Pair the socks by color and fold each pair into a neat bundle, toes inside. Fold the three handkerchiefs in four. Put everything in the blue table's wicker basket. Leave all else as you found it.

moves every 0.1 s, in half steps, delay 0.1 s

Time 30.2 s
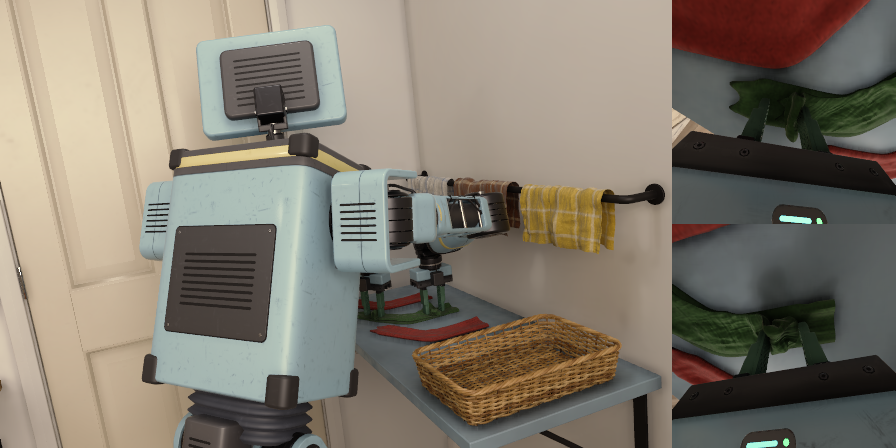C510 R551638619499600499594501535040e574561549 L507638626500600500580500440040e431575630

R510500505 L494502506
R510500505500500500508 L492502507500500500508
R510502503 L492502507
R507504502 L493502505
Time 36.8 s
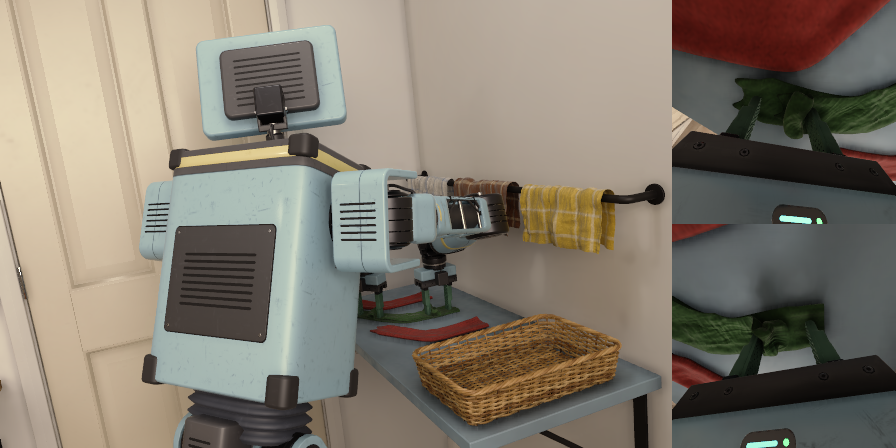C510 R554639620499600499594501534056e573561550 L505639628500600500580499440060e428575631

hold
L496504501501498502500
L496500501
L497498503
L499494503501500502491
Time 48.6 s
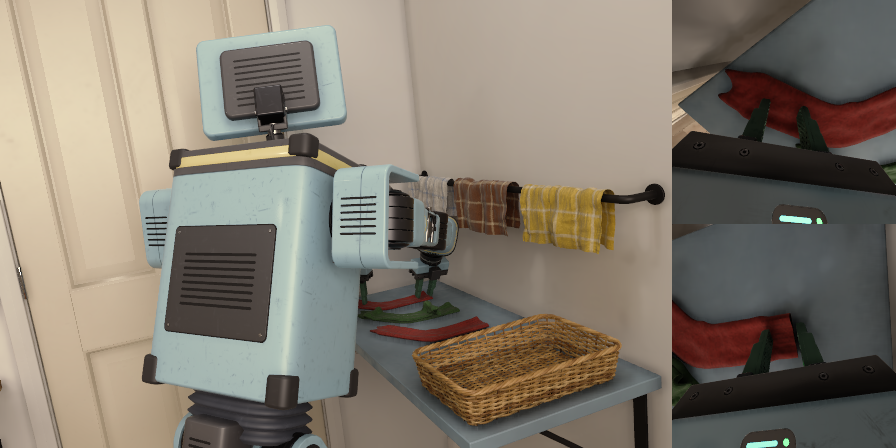C510 R549639658481592533593506537033e542568568 L497640658502600504591500458037e428554636

R501504502 L500506500
L500506500500500500490
hold
L500506500500500500510
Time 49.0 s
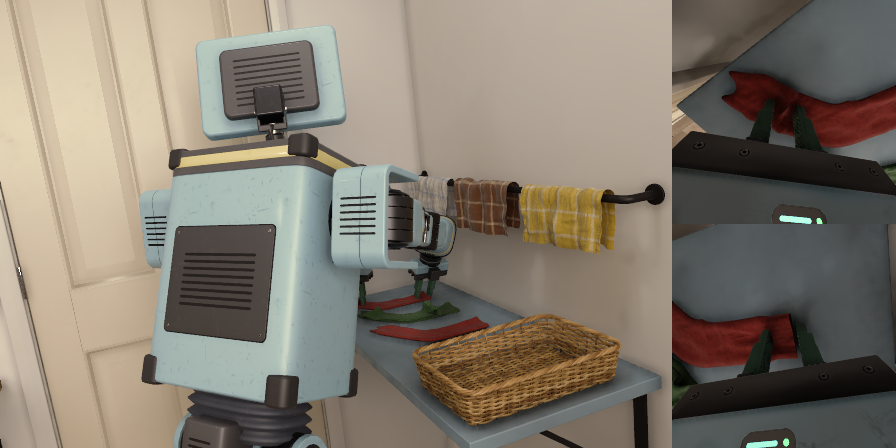C510 R549639659481592533593506537033e539568569 L497640658502600504591500458026e428554636

hold
hold
hold
hold
R500504500500500500496 L500506500500500500492
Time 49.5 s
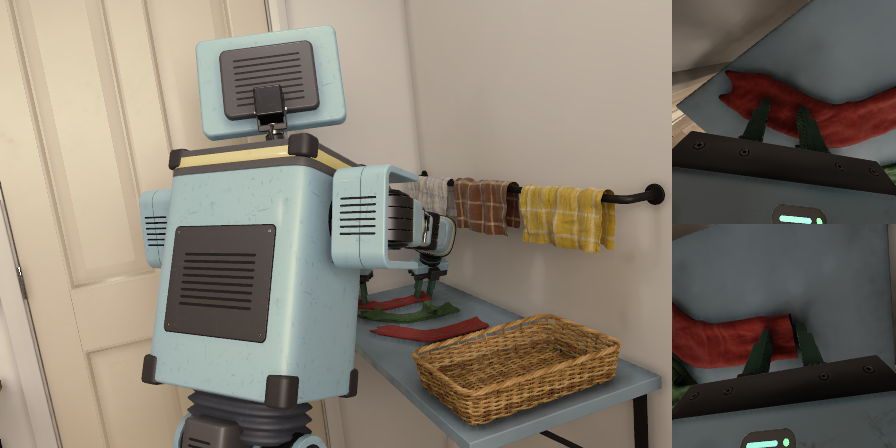C510 R549639659481592533593506537033e539568569 L497640658502600505591500458036e428554636

R498504501 L502506499
R496504499500500500495 L504506499501500502496
R493506498 L503506497
R495506498500500500493 L503506497500500500494
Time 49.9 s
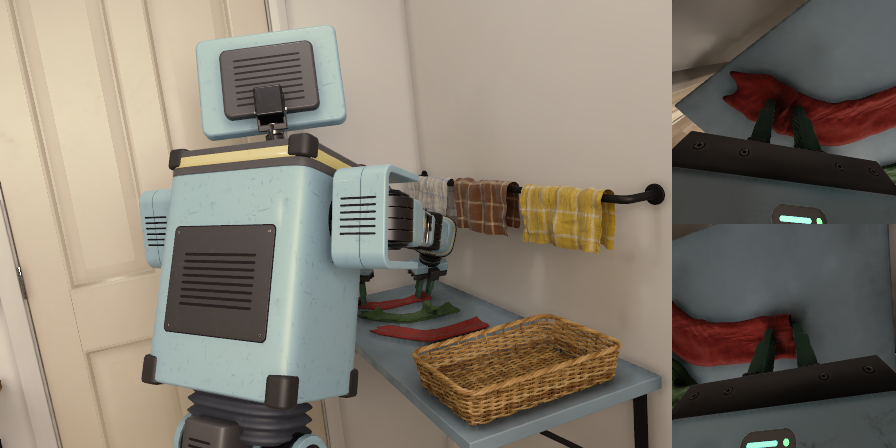C510 R549639659481592533593506536024e542569568 L498640658502600505591500458024e429554636

R493506498 L504506499
R495506498498500501496 L504506499498500501496
R495506498 L506506498
R497506497500500500496 L506506498500500500495
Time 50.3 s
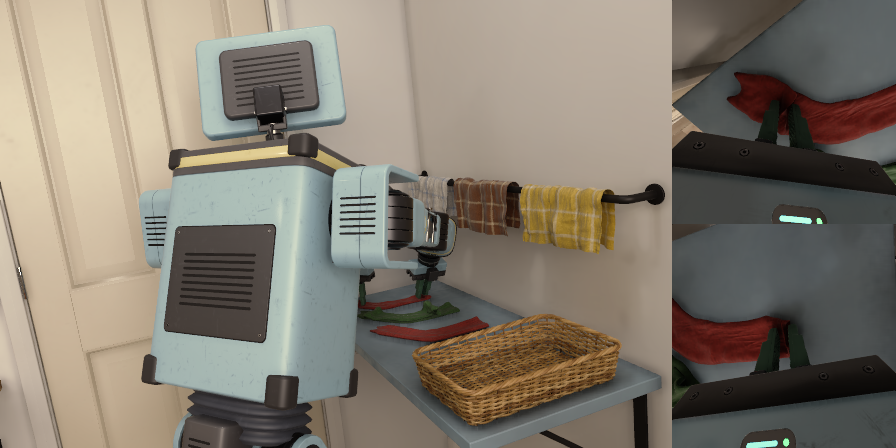C510 R547639658481592533593506537013e544569567 L498640658502600504591500458014e430555635

R495506498 L505506496
R497508499500500500497 L503506497500500500497
R495508498 L506506498
R497508497 L506506498
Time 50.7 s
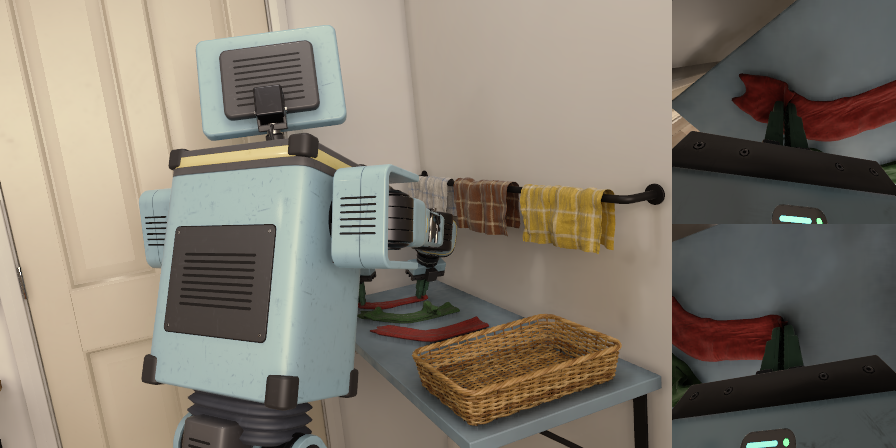C510 R547639658481592534593506536003e547569566 L499640657502600505591500458004e430555635

R495508498
L504506499
hold
R499506498
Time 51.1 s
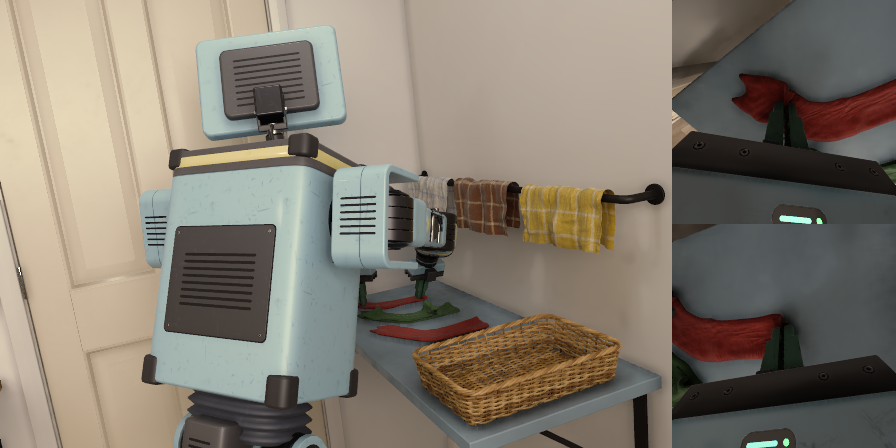C510 R546639658481592534593506536003e548569565 L500640657502600505591500458004e431555635

hold
hold
hold
R496490495498500501500 L499488496
R493472492 L497470492
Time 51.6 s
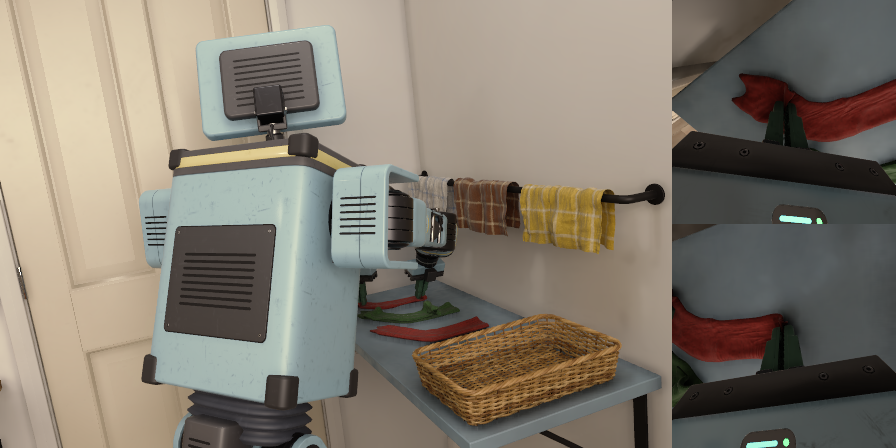C510 R546639658481592533593506536003e550569564 L500640657502600504591500458004e431554635

R495452487 L496452489
R495442479497500499500 L495442479
R498438469499500496500 L494436470
R500438462501502496500 L497438461
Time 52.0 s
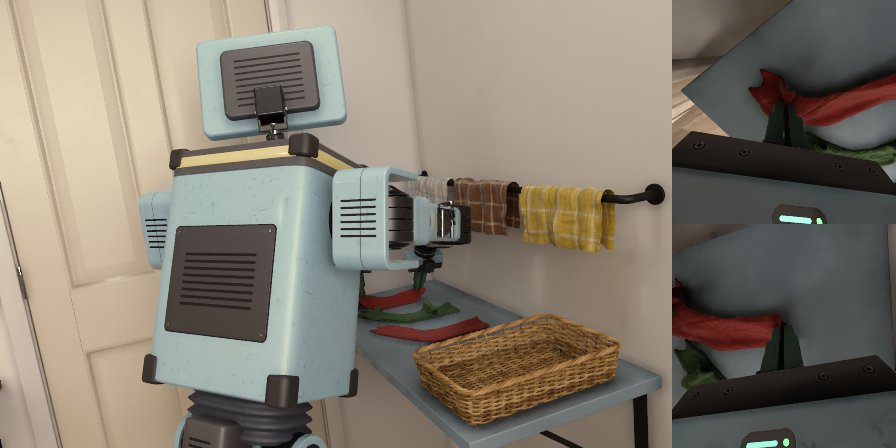C510 R545628654482593533593506536003e562562559 L499629653502600505591500458004e426546637

R504446452501502496500 L501446453500500500500
R504456446502502495500 L506454445
R506472443501502496500 L508472442
R509486442 L509486442
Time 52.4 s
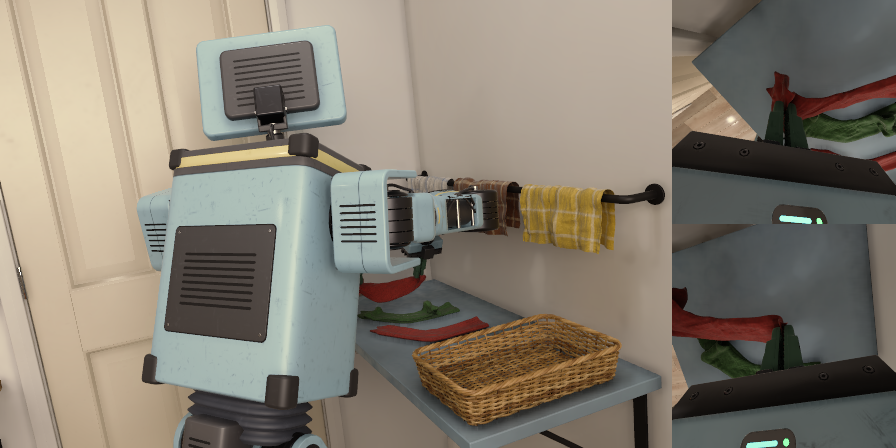C510 R545616643486593535594501534003e575556549 L499617643502600505591500458004e425540637

R512496437 L513496438e515484495
R513496434500500500500 L515498433
R514496432 L516498429
R516498431 L518498430
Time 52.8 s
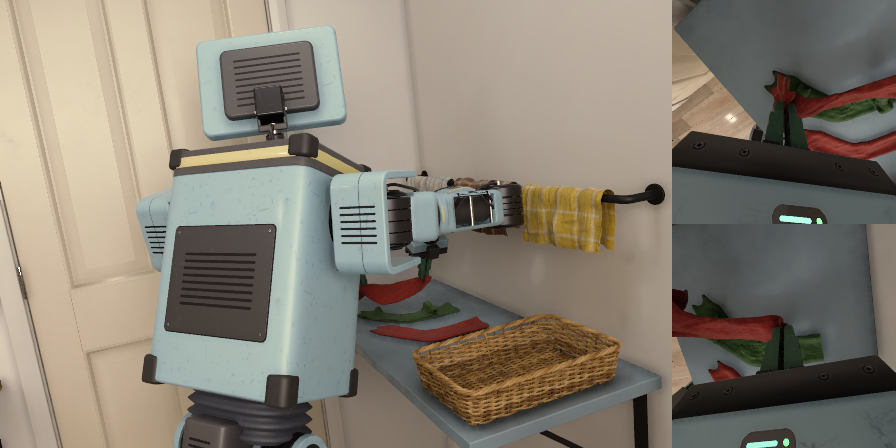C510 R548615629487593535594500534003e584554538 L502616629502600505591500458004e429537636

R519500432 L519500432
R518504435 L519504434
R516512437 L518512437
R517520439 L517520439
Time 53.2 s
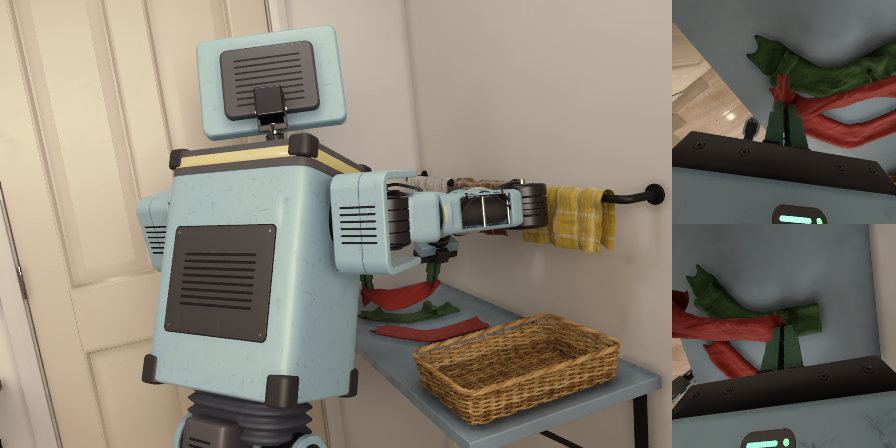C510 R552615615487593535594500534003e591554525 L506616614502600505591501458004e436537633

R517528445 L517526445
R515530452 L515530452
R511526464 L511526464
R509518476 L508518474
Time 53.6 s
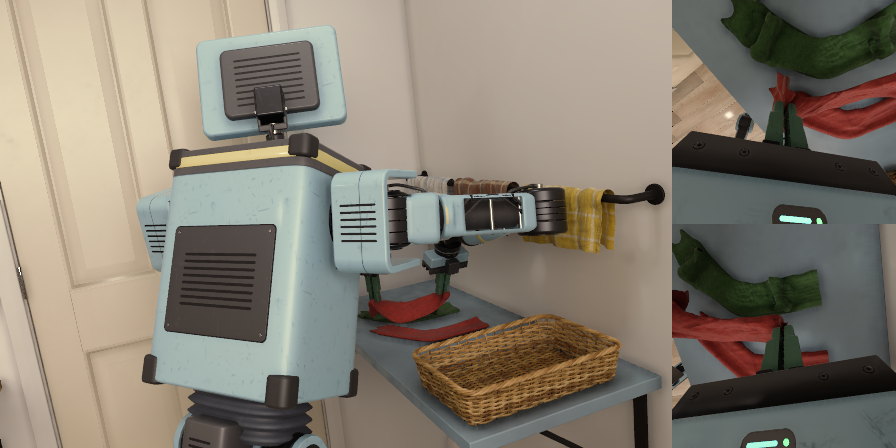C510 R555621603487593535594500534003e595556515 L509622602501600505591501458004e443541630

R504510486 L504510488
L501504497
L500500500499500498500
L500500500
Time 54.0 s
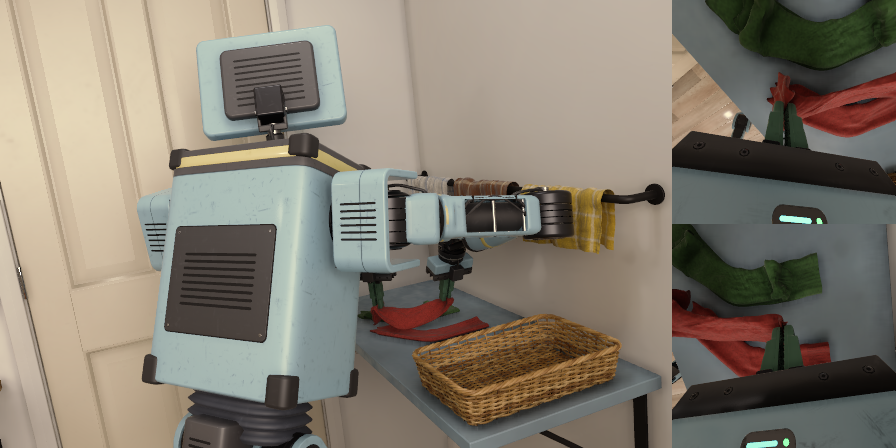C510 R556623601487593535594500534003e595557513 L510624600502600505591501458004e445542630

hold
hold
hold
R504506499e501492502 L502504499
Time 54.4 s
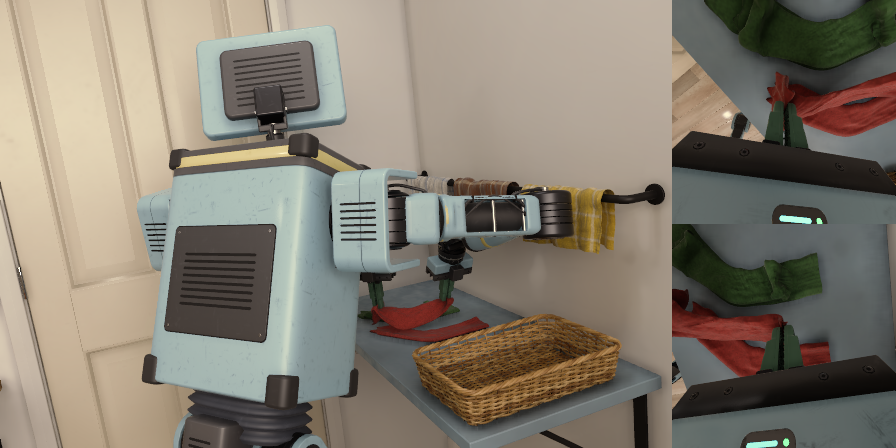C510 R556623601487593534594500534003e595557513 L510624600502600505591500458004e444542630

R506512498e501498497 L504510499
R509518495502500499500e501506491 L507516495
R512522492 L510520492
R512522492 L511522490
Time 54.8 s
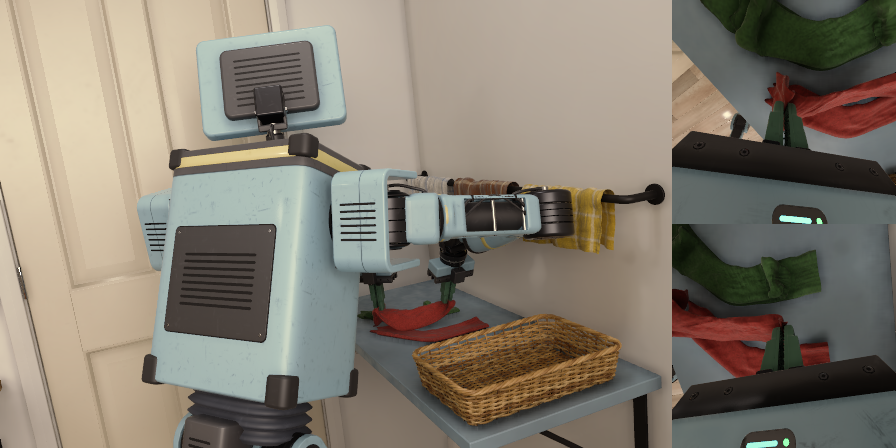C510 R558626600487593535594500534003e595557512 L511626599502600505591500458004e446544629

R512522492 L511522490
R513520489 L514522491
R515520488 L515522488
R515520488 L515520488
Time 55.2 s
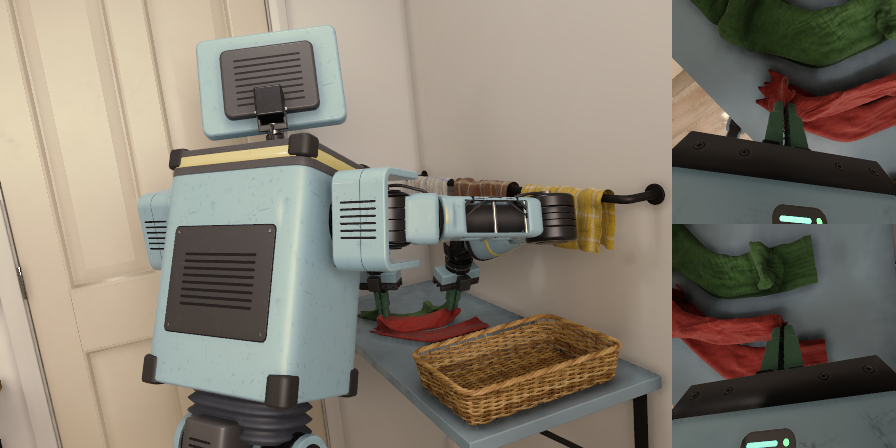C510 R561630598487593535594500534003e595559509 L514631597502600505591500458004e450548627

R513520489 L515518488500502500500
R515518488 L515518488
R515516488 L515518488
R515516488 L516514490e519506487
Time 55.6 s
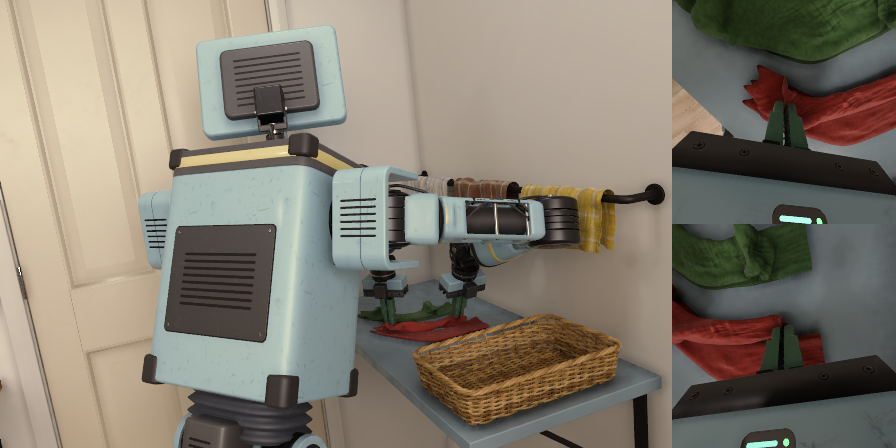C510 R564634595487593535594500534003e596560507 L517635594502600505590500457004e454551624

R514514491 L513512489
R510510492 L510510492
R507506495 L506508494
R505504496 L503504497
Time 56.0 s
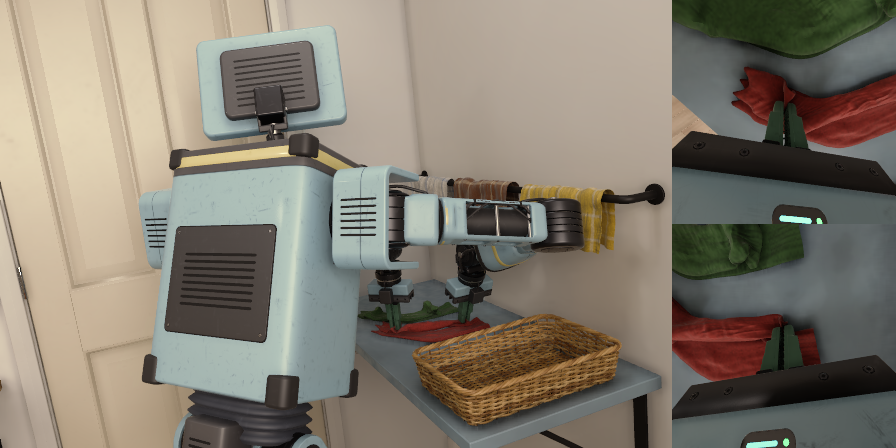C510 R566637593487593535594500534003e596561505 L520638593502600505590500457004e456552622

hold
R500500500
L500500500
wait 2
R504500499 L497500497
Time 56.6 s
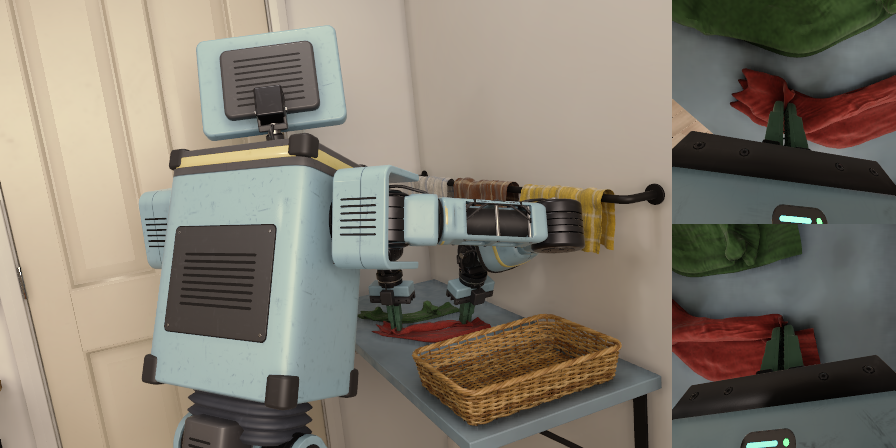C510 R567637593487593535594500534003e596561505 L520638592502600505590500457004e457552622

R505500496 L493500492500498500500
R507500495501500502500 L492500490
R507500495 L492500490
L494500496
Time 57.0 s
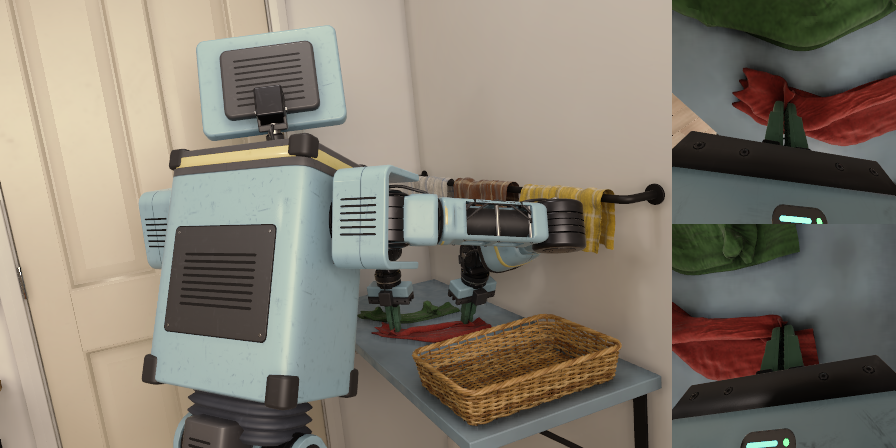C510 R568637592487593535594501534003e596561503 L519638590502600505591500458004e456552622

R502500499
hold
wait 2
R502500499499500498506 L499500498500500500506
R502500499499500498516 L499500498500500500515
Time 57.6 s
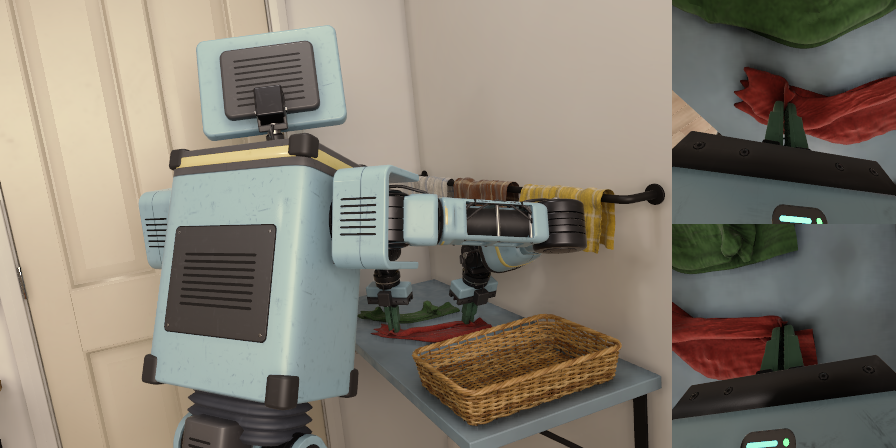C510 R568637592487593535594500534003e596561503 L518638590502600505591500458004e456552622

R503498501
R501498502500500500511 L500498500500500500509
R501498502
L500498500
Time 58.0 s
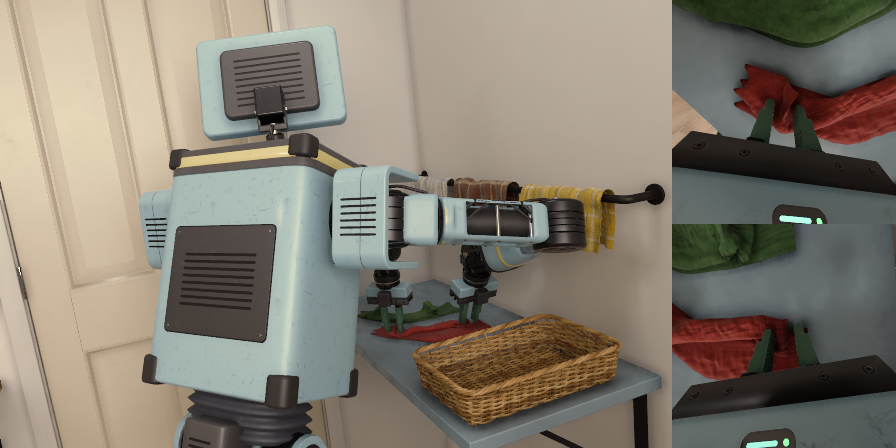C510 R569637592487593535594500534030e596561503 L518638590502600505591500458028e456551622

hold
R502500499
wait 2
R498478501500500500503 L500480500500502500503
R497458499500500500507 L500460500500502500509
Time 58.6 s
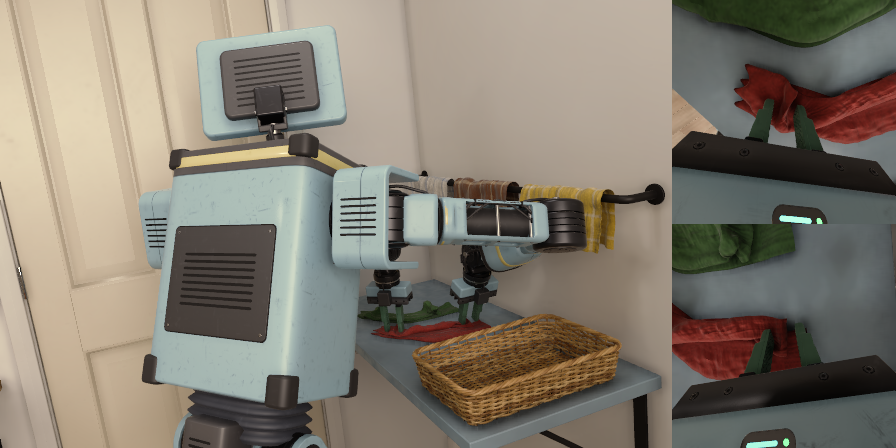C510 R569637592487593535594500534030e596560503 L518637590502600505591500458028e456550623

R496444499498502501500 L498444501
R489444498494504500504e504470505 L494438500498502501504
R475448500487510498500 L475438502497506503500
R458458502478516497504 L453444504495508504504
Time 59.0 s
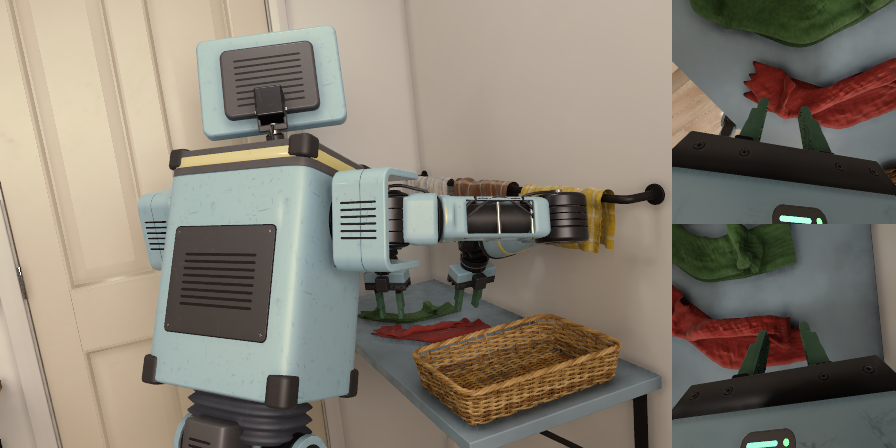C510 R567624592488594533595501532041e597554504 L517625590502600504590500456041e452543625

R446468504475518496500 L436450505494510502500
R441474508475518496500 L428456506494510502500
R447480506480518496500 L428462506497512503500e441466525
R455484505487520498504 L432468507499514503504
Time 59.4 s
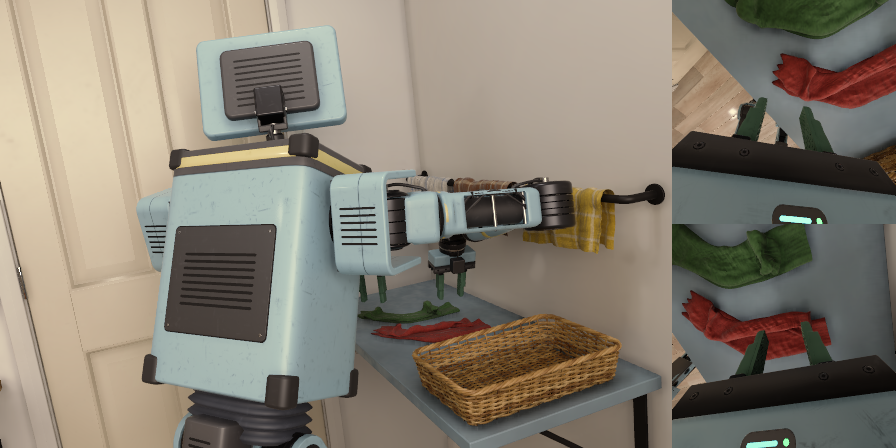C510 R555618593494598517598503518045e594551518 L503614591501600500586500450045e439535632

R461488503489520500500 L436474505501514502500
R467492503489518500500 L441480506500512500500
R475496502493514498500 L453484506500508500500
R482498502496508499500 L468490505498506501500
